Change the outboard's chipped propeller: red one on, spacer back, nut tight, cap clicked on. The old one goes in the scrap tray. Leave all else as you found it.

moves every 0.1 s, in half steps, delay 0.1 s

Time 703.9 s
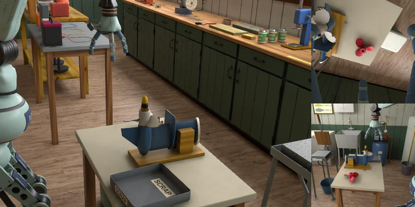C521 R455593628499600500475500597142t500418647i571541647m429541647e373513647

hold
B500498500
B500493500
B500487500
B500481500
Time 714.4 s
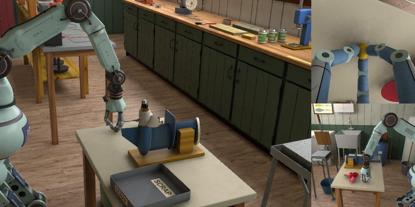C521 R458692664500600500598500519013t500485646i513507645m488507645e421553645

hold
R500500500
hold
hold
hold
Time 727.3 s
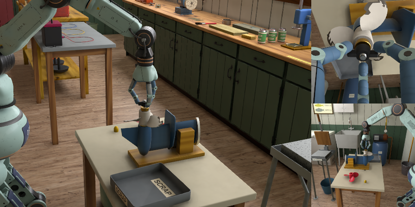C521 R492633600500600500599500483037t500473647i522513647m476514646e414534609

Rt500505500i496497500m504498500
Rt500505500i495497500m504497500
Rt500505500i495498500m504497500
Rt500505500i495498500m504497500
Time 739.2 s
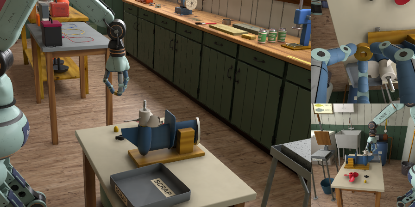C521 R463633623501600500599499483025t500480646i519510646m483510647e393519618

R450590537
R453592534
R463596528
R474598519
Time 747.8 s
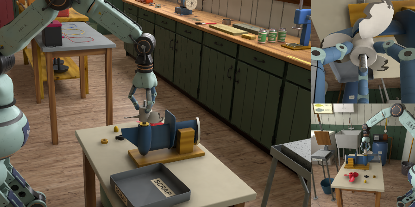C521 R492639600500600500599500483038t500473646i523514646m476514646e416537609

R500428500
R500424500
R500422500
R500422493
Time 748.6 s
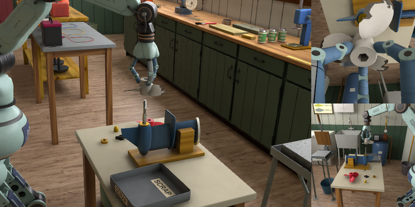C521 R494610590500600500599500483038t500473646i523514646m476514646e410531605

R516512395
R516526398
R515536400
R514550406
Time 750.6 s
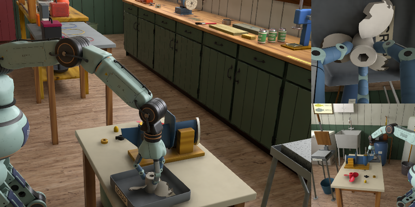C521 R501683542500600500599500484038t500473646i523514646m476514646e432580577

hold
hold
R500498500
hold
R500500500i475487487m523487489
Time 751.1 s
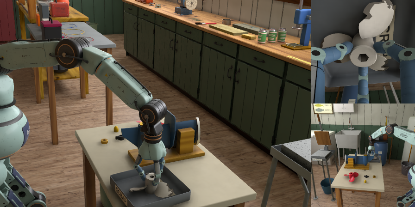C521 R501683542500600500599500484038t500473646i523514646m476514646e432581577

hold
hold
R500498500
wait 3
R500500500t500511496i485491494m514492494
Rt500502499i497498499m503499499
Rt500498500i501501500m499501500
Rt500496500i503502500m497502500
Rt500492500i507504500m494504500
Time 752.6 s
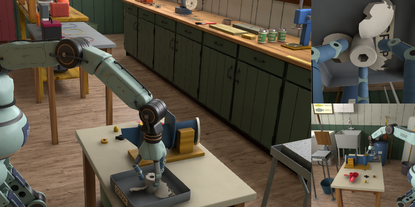C521 R501683542500600500599500484058t500463646i531519646m468519646e432581577

R500480500i503501500
R499458503
R498430504
R498408508
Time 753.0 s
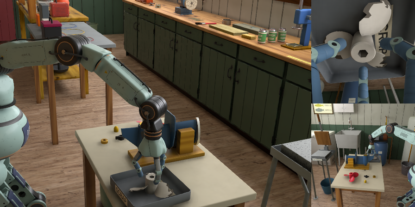C521 R501677542500600500599500484063t500461646i534520646m466520646e430574578

R499396517
R499398532
R498402546
R498406556
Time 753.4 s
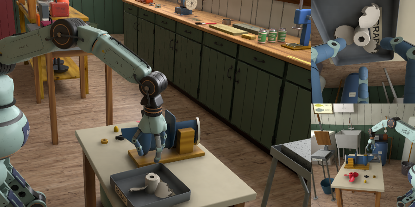C521 R501658546500600500599500484063t500461646i534520646m466520646e427563581

R496410562
R497416566
R498416572
R497424578
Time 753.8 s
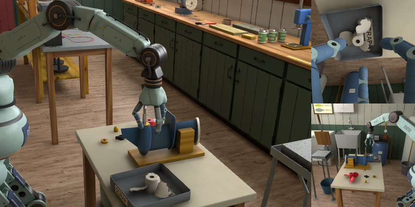C521 R500636561500600499599500484063t500461646i534520646m466520646e421547592

R495436589
R495450598
R496466602
R496480606
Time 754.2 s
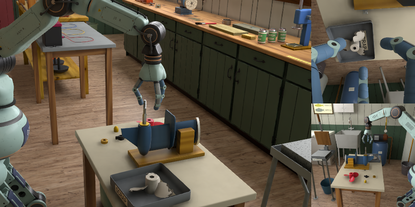C521 R499624578500600499599500484063t500461646i534520646m466520646e418540599

R495492608
R496500609
R494502610
R494504610
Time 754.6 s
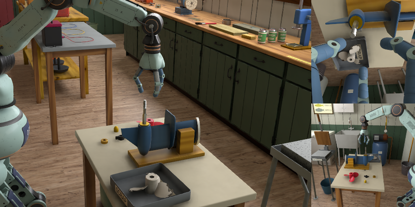C521 R498621604500600499599500484063t500461646i534520646m466520646e415535612

R496512606
R496524606
R496538602
R494550596
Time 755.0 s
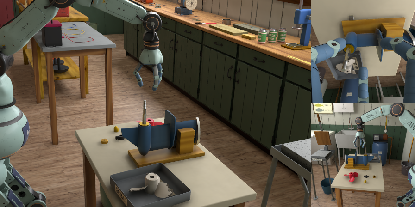C521 R498624625500600499599500484063t500461646i534520646m466520646e415536619

R495560589
R496566583503500501500
R497572582
R498576579
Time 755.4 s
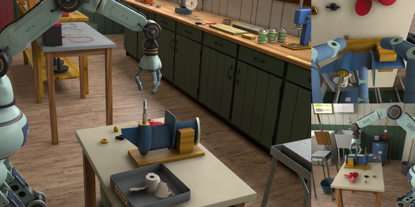C521 R497638647499600499599500484063t500461646i534520646m466520646e419544630

R495580579
R497580570
R498584556
R498588542
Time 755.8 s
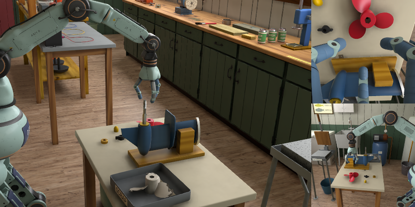C521 R496656663499600499599501484063t500461646i534520646m466520646e424555639

R500586526
R499580513
R499564506
R500540500
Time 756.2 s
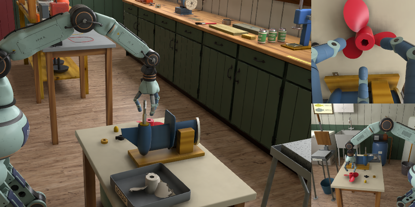C521 R496674668499600499599501484063t500461646i534520646m466520646e428565643

hold
R500504500
hold
R500500500
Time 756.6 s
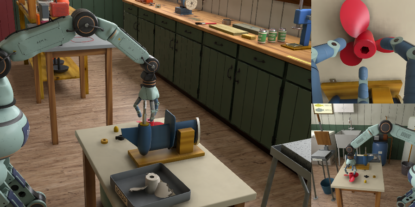C521 R496678668500600500599500484063t500461646i534520646m466520646e429566643

R502504499
R507516496
R508526495
R505532497
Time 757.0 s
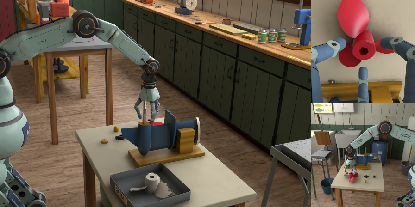C521 R497681667500600500599500484063t500461646i534520646m466520646e430569643

R502528499
R500514500
hold
hold
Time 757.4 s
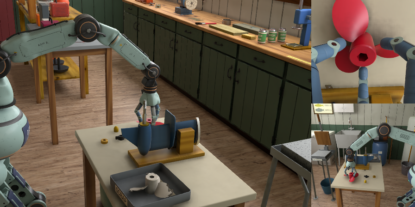C521 R497684667500600500599500484063t500461646i534520646m466520646e431571643

Rt500504500i496498500m504498500
hold
Rt500504500i496498500m504498500
Rt500504500i496498500m504498500
Rt500504500i496498500m504498500
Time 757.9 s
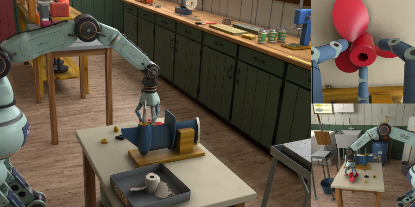C521 R497684667500600500599500484054t500465646i530518646m470518646e431571643

Rt500504500i496498500m503498500
Rt500504500i496498500m503497500
Rt500504500i496498500m503498500
Rt500504500i496498500m503498500
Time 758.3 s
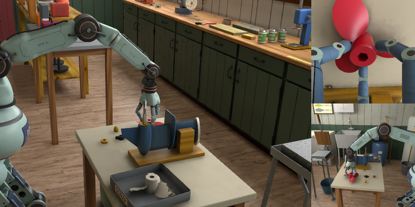C521 R497684667500600500599500484044t500470646i526515646m473515646e431571643

Rt500504500i496497500m504498500
Rt500499500i501500500
Ri501500500m501500500
Rt500507498i492495497m507496498
Rt500515495i482489492m516491493
Rt500521491i474485486m524486487
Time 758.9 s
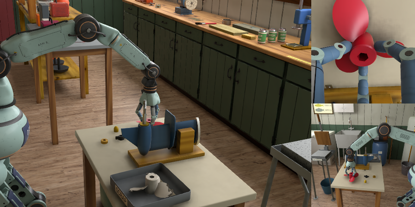C521 R497684667500600500599500484039t500472646i524514646m477514646e431571643

Ri476486487
R500494500t500519492
R500476500
R500450500
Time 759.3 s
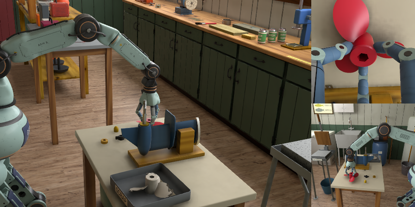C521 R497683667500600500599500484037t500473646i523514646m477513646e430570643

R500422500
R501402497
R497394492
R498394485500498500500
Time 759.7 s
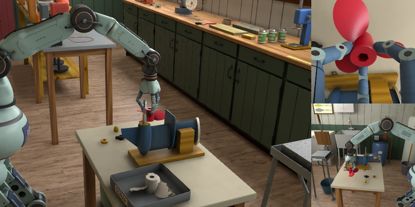C521 R497664666500600500599500484037t500473646i523514646m477513646e426558641

R498394475500494500500
R498396463500494500500
R498400456500494500500
R496404448500492500500
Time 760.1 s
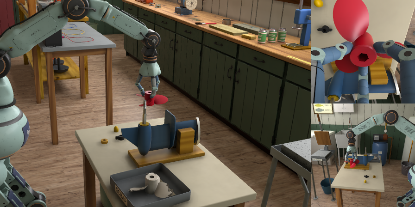C521 R497645661501600500599499487037t500473646i523514646m477513646e421549637

R496410441498490501500
R496416434498492501500
R496420427500492500500
R495426421500492500500
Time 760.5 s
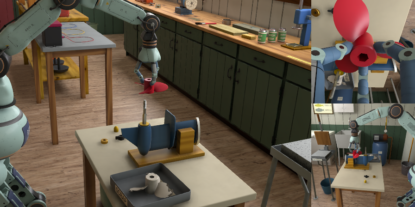C521 R496626647500600500600500494037t500473646i523514646m477513646e415538630

R494436416498492501500
R494446409498492501500
R495458402498492501500
R494468397500492500500
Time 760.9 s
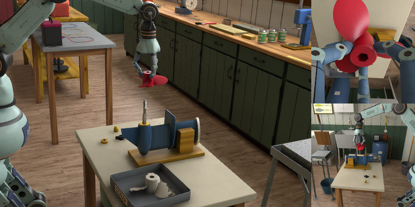C521 R494613629500600500600500500037t500473646i523514646m477513646e410532621

R493478396500492500500
R493490403498494501500
R493510414498494501500
R495524437
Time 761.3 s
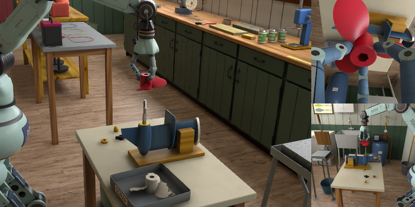C521 R493610607500600500600500505037t500473646i523514646m477513646e408529613

R498532463499498498500
R500530488
R499516498
hold
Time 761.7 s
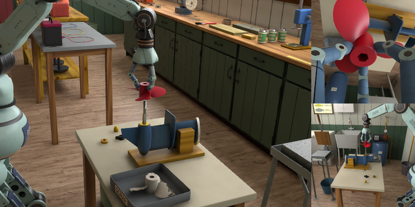C521 R492617600500600500600500507037t500473646i523514646m477513646e409530609

hold
hold
R499500503500496500500
R499504503500494500500
R500510500
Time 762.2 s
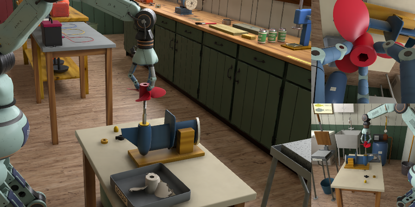C521 R492617600501600500600499509037t500473646i523514646m477513646e409530609

R500514500
R500522500m523488488
R500530500
R500540500
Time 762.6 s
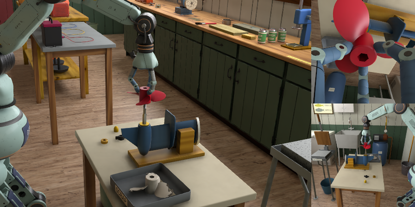C521 R492622600500600500600500510037t500473646i523514646m477513646e410531609

R500546500
R497542499
R497530499
R500522500
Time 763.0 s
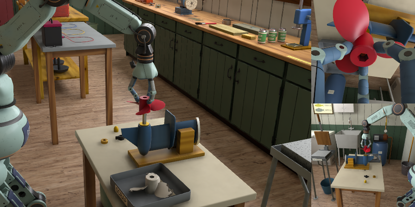C521 R492632600500600500600500510037t500473646i523514646m477514646e413534609

R500520500
R500524500
R498528501
R500530500
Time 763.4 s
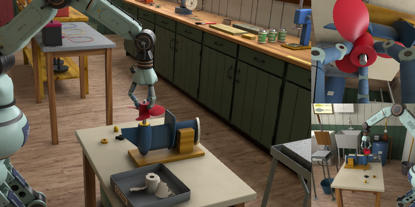C521 R492637600500600500600500510037t500473646i523514646m477514646e415535609

R500528500
R500524500
R498516501
hold
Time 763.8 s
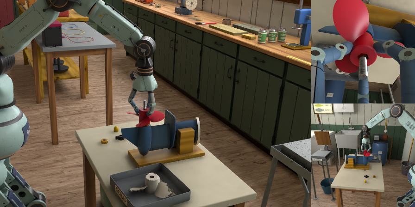C521 R492644600500600500600500510037t500473646i523514646m477514646e417538609

R500500500
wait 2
R500502500t500514495i482489492m518490492
Rt500505499i494496498m506497498
Rt500499500i501500500m499501500
Rt500497500i503501500m497502500
Rt500495500i504502500m496502500
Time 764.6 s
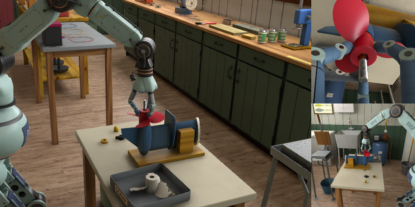C521 R492644600501600500600499510041t500472646i524515646m476515646e417538609

Rt500492500i507504500m493503500
Rt500494500i506503500
Rt500495500i504502500m496502500
R500496500t500499500i499499500m501500500
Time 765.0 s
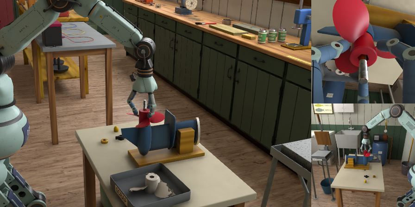C521 R492644600500600500600500510055t500464646i531518646m470517646e417538609

R500478500t500506499i492495498m508495498
R500458500t500504500i498498500m502499500
R499436498t500506499i492496498m507496498
R497420502t500499501i501501501m499501501
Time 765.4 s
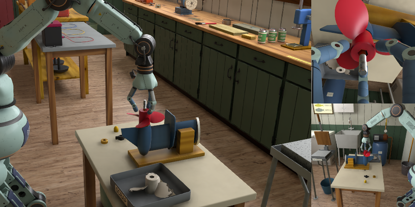C521 R492640600501600500600499510046t500468646i526515646m474515645e416536609

R486416511t500499501i502501501m498501501
R469426522
R445454540
R425486557i501501500
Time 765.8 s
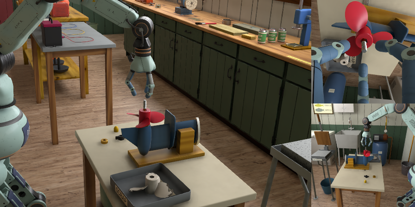C521 R488622603501600500600499510049t500467647i528516647m472516646e405526612

R416514565
R417530564
R421548559
R429562552
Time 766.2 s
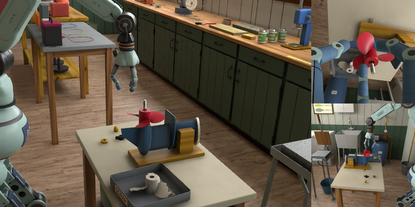C521 R470625617501600500600499510049t500467647i528517647m472516646e393519617

R437576547
R444584543501500502500
R447590540
R451592538
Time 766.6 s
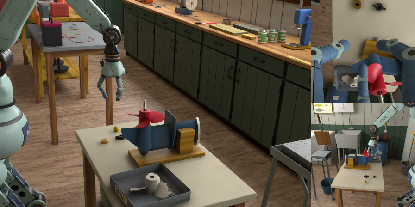C521 R457643627500600500600500510049t500467647i528517647m472516646e395520620

R458596531
R469600522
R481606515
R491606508
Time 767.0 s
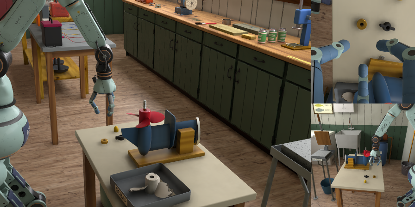C521 R449664633500600500600500510049t500467647i528517647m472516646e406529625

R495602503
R498592501
R500570500
R500548500
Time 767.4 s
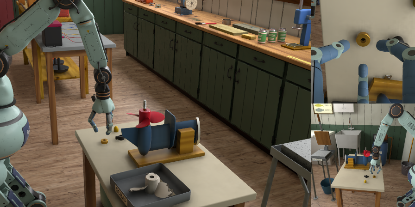C521 R448685634500600500600500510049t500467647i528517647m472516646e419542629

R500526500
hold
hold
hold
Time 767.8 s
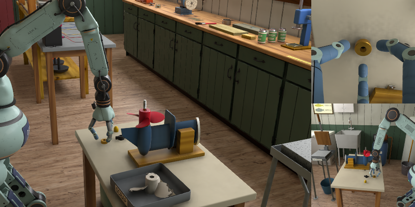C521 R448690634500600500600500510049t500467647i528517647m472516646e421545629

R500508500
R500516500
R501518502
R501516502
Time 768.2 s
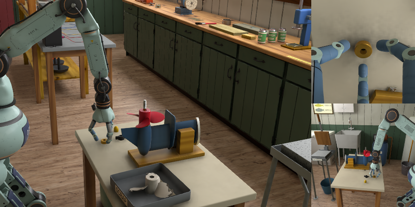C521 R448692634500600500600500510049t500467647i528517647m472516646e422547629

R500510500
hold
hold
Rt500505500i496497500m504498500
hold
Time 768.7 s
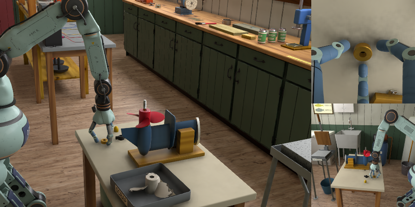C521 R448694634500600500600500510048t500468647i528516646m472516646e423548630

Rt500505500m504498500
Rt500505500i496498500m504498500
Rt500505500i496498500m504498500
Rt500505500i496498500m504498500
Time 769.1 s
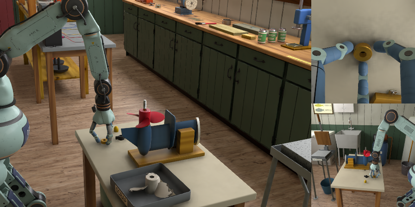C521 R448694634500600500600500510038t500474647i524514647m476514646e423548630

Rt500505500i496498500m504498500
Rt500505500i496498500m504497500
Rt500505500i496498500m504497500
Rt500501500i499499500m501499500
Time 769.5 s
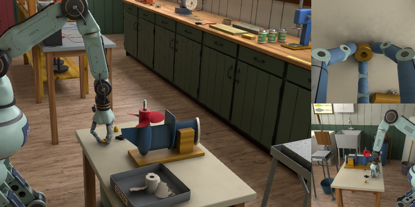C521 R448694634500600500600500510029t500479647i520512647m480512647e423548630

Rt500506497i493495497m507496497
Rt500511495i487492493m513493493
R500498500t500514493i483490491m517490491
R500482500
R499460498m515491492
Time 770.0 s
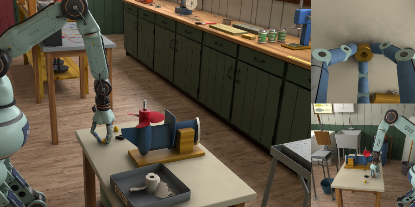C521 R448693634500600500600500510026t500480646i519511646m482511646e422547629

R499432498
R500410500
R500398500
R503392498
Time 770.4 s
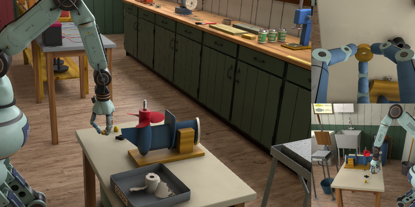C521 R448680634500600500600499510026t500481646i519512646m482511646e415537628

R509394492
R518394487
R533400477
R545406467
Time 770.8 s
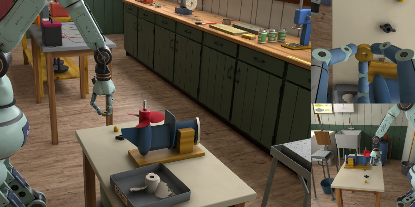C521 R450657633501600500600499510026t500481646i519512646m482511646e400523623

R550412463
R554412461
R554418459i485489492
R559424455
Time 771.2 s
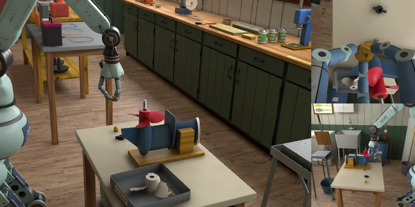C521 R460637625500600500600500510026t500481646i519512646m482511646e393519619

R568436450
R576448445
R582462439
R584478438
